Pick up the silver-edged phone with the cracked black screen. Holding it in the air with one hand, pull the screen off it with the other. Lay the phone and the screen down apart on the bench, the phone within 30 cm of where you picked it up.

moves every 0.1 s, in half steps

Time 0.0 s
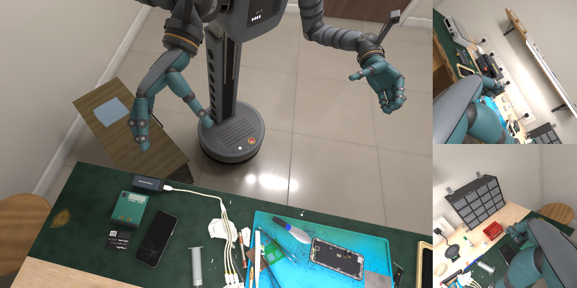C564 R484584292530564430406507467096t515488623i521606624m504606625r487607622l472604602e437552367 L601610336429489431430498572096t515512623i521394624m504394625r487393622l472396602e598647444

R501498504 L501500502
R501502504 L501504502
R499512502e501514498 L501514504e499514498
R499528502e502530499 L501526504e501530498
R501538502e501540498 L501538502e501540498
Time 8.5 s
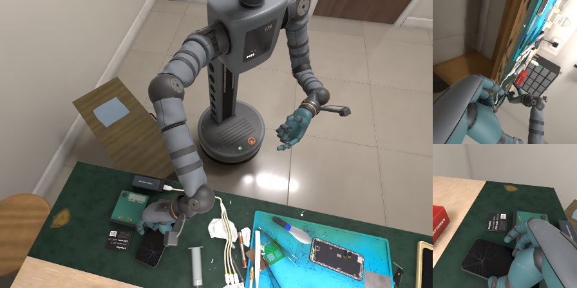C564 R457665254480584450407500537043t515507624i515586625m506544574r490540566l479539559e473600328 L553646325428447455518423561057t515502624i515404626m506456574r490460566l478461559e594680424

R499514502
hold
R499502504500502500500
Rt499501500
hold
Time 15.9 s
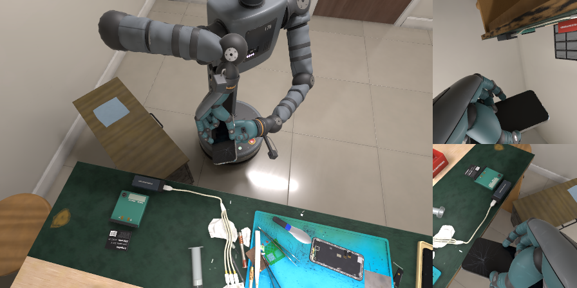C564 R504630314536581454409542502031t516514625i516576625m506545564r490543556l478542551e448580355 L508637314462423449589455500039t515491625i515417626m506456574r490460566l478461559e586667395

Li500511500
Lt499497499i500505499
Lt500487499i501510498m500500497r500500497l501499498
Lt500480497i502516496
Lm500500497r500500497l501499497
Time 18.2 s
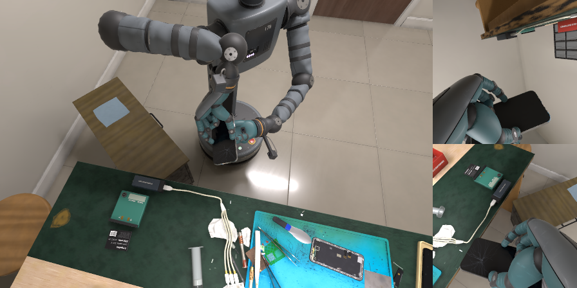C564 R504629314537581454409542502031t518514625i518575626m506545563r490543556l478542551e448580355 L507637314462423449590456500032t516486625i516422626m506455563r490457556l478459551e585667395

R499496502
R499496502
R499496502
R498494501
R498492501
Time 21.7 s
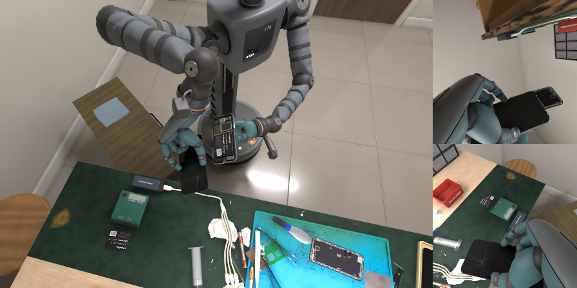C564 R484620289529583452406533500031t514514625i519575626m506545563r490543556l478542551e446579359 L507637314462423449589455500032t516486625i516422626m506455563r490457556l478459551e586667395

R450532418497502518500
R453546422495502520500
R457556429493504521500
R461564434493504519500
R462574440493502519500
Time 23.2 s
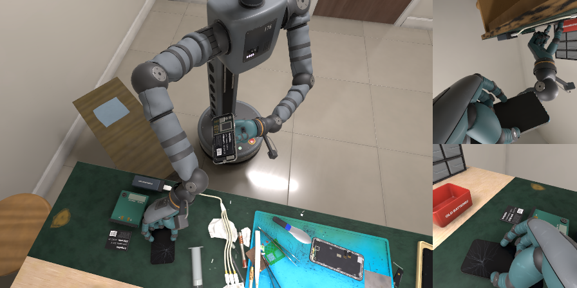C564 R461667254498584445400500504031t514514625i520575626m506545563r490543556l478542551e464595333 L507637315462423449589455500032t516486625i516422626m506455563r490457556l478459551e586667395

hold
hold
hold
R501498502500500500500
hold
hold
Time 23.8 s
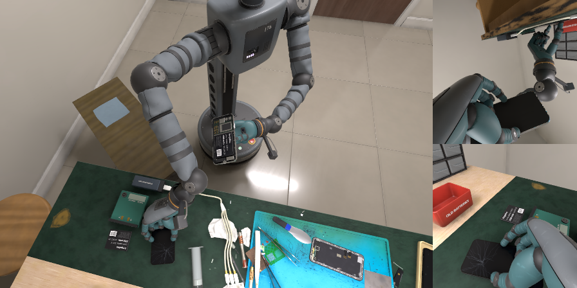C564 R461667254499584445400501503031t514514625i520575626m506545563r490543556l478542551e464595333 L507637314462423449589455500032t516486625i516422626m506455563r490457556l478459551e586667395

hold
R501496504500500500500
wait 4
Rt504530493i500471491m500500501r500500501l500500501
Rt502515498i498487497m500499505r500500503l501498503
Rt501498500i496505500m500499509r500498508l500499505
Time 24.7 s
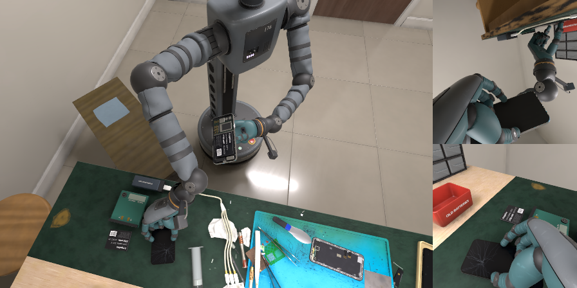C564 R462667254499584445400501503031t514514624i519575626m506544564r490543557l478541552e464595333 L507637314462423449589455500032t516486625i516422626m506455563r490457556l478459551e586667395

Rt501493500i496511500m500501508r500498508l501498504
Rt501492500i497513499m500500506r500498506l500499503
Ri499509499m500500504r500499503l500500502
R499500502t500498500i499502500l500500502
Ri500499500r500500501
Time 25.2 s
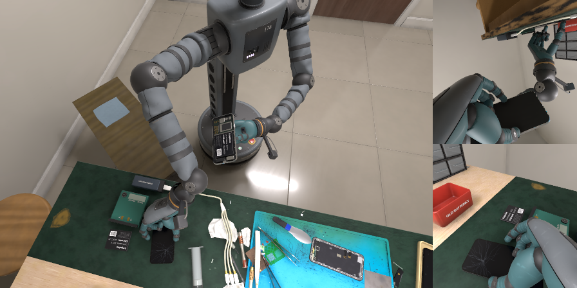C564 R461667254499584445400501503044t515507624i515588625m506544574r490540565l478540557e464595333 L507637314462423449589455500032t516486625i516422626m506455563r490457556l478459551e586667395

R501498504l501500501
R501498504501500502500l501500501
R501486504
R501466504
R503444510l500499501
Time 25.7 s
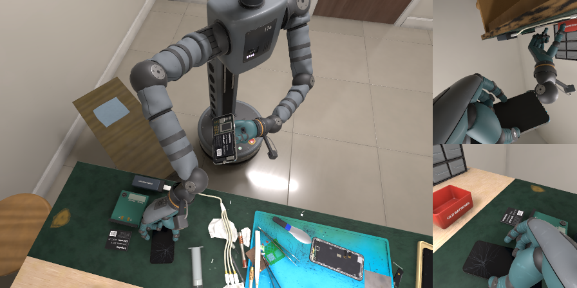C564 R461665254498584446400500503043t515507625i515586625m506544574r490540566l479540559e463594334 L507637314462423449589455500032t516486625i516422626m506455563r490457556l478459551e586667395

R509430518501500496500
R514422529502500491500
R520416540503498489500
R526416549502498485500
R530422554503498482500
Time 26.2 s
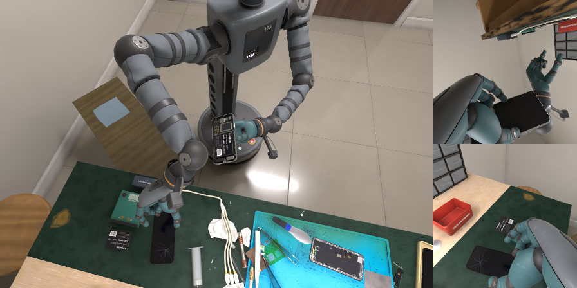C564 R467642262507584447400509502043t515507625i515586625m506544574r490540566l478539559e456584344 L507637314462423449589455500032t516486625i516422626m506455563r490457556l478459551e586667395

R533428557503498482500
R536430561503498482500
R537434566505498482500e478490531
R541442572505498482500
R544452575503498482500
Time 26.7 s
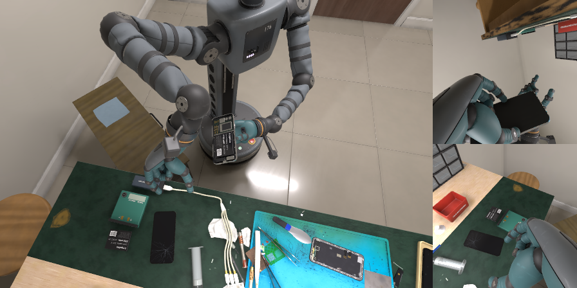C564 R477624280523584450404526501043t515507625i515586625m506544574r490540566l478539559e449580355 L507637314462423449589455500032t516486625i516422626m506455563r490457556l478459551e586667395

R547462578504498484500
R550476582504498486500
R551488585503500489500
R552500587503500489500
R555508584503498489500
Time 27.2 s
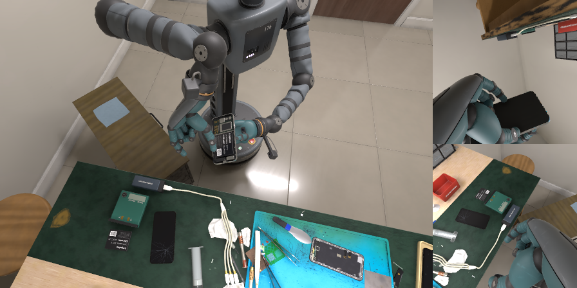C564 R491618302533581452408538500043t515507625i515586625m506544574r490540566l478539559e446577363 L507637314462423449589455500032t516486625i516422626m506455563r490457556l478459551e586667395

R551520571502498491500
R544530554
R534534534503500497500
R523532516
R515526508
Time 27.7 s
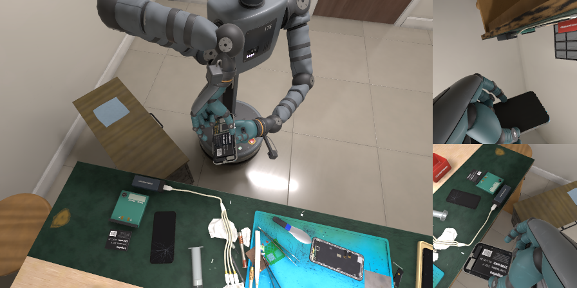C564 R502625314537580453409542500043t515507625i515586625m506544574r490540566l478539559e449574363 L508637314462423449589455500032t516486625i516422626m506455563r490457556l478459551e586667395

R510520506499500498500
R507516504
R507512504
R505506503
R503504503
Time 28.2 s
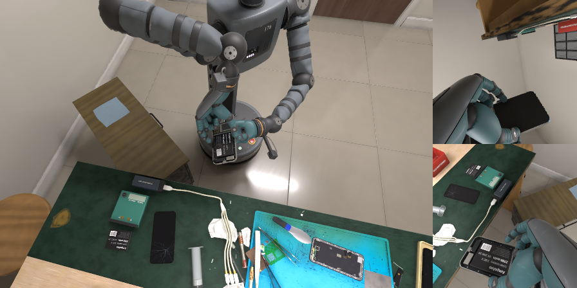C564 R504630315538580453410543500043t515507625i515586625m506544574r490540566l478539559e450574362 L507637314462423449589455500032t516486625i516422626m506455563r490457556l478459551e586667395

R503504503
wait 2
Rt500499500i500499500
Ri500493500
R499498502i500488500
Ri500495500
